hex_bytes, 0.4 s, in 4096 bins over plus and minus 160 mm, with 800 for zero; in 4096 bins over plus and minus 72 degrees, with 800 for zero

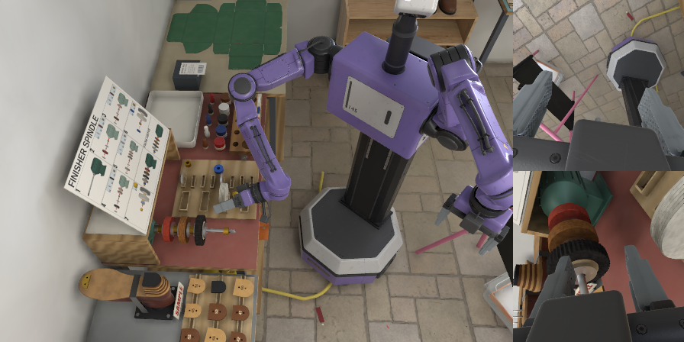R -164 1227 715, -92 37 -15, 21 76 61, 55. L 420 855 422, 0 100 0, -73 0 69, 94. Camera 1347, -3 82 57, 100 4 0

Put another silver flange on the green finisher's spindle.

B0388E9267216CA6F76AD801800800800800800000
